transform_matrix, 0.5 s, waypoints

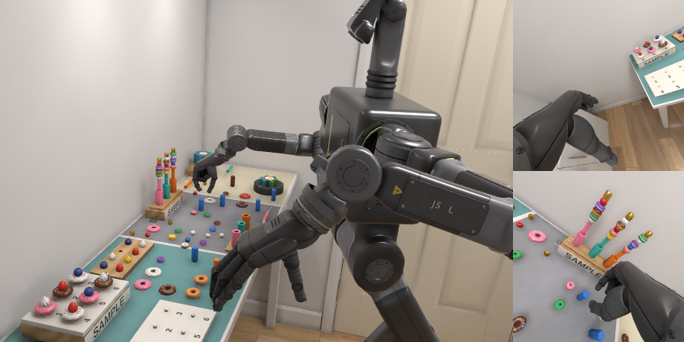R 372 -524 882, 0 0 -100, 94 -35 0, 11, tips 15 29 124, 15 65 125, 6 44 74, -10 40 66, -21 39 59. L 276 439 1113, 0 0 -100, -100 0 0, 96, tips 15 12 123, 21 -106 124, 4 -106 125, -13 -107 122, -28 -104 102. Base. Camera 354 1010 1503, -10 -94 -33, -99 8 7
right matrix: 0.349 0.937 0.000 0.372 0.937 -0.349 -0.003 -0.524 -0.003 0.001 -1.000 0.882; gripper: 0.011; thumb: 0.015 0.029 0.124; index: 0.015 0.065 0.125; middle: 0.006 0.044 0.074; ring: -0.010 0.040 0.066; little: -0.021 0.039 0.059
left matrix: 0.001 -1.000 0.000 0.276 -1.000 -0.001 0.001 0.439 -0.001 0.000 -1.000 1.113; gripper: 0.096; thumb: 0.015 0.012 0.123; index: 0.021 -0.106 0.124; middle: 0.004 -0.106 0.125; ring: -0.013 -0.107 0.122; little: -0.028 -0.104 0.102
base: 0.000 0.000 0.000

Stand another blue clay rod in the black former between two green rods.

right matrix: 0.365 0.931 0.001 0.380 0.931 -0.365 -0.003 -0.519 -0.002 0.002 -1.000 0.857; gripper: 0.015; thumb: 0.015 0.026 0.124; index: 0.015 0.068 0.125; little: -0.021 0.039 0.060
left matrix: 0.001 -1.000 0.000 0.276 -1.000 -0.001 0.000 0.439 0.000 0.000 -1.000 1.113
